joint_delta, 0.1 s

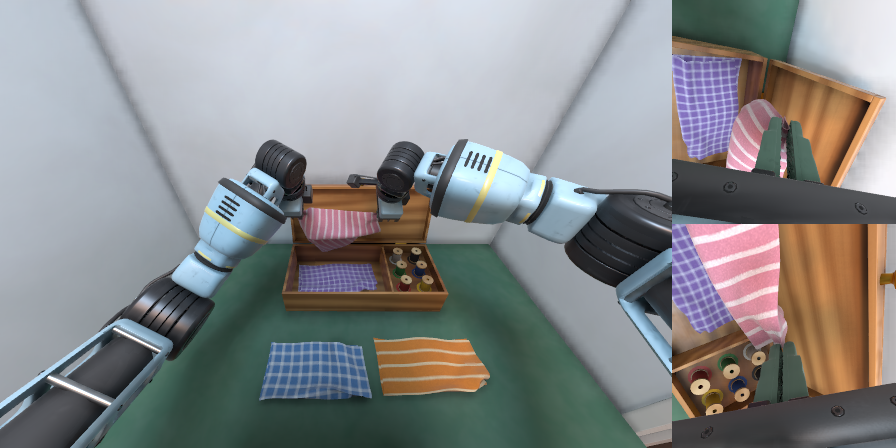R joints 109 24 -90 81 65 -75 -30, 653 -124 255, 51 -1 -86, 86 0 51, 2. L joints 78 4 -35 79 21 -101 123, 654 99 260, 51 -1 -86, 86 -1 51, 8. Torso joints 475. Base. Head 0 38. Camera 153 0 608, 79 0 -62, 0 -100 0

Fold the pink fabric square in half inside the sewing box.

R509496499489504502493498 L511497502490497506496498 B500500500 E499500
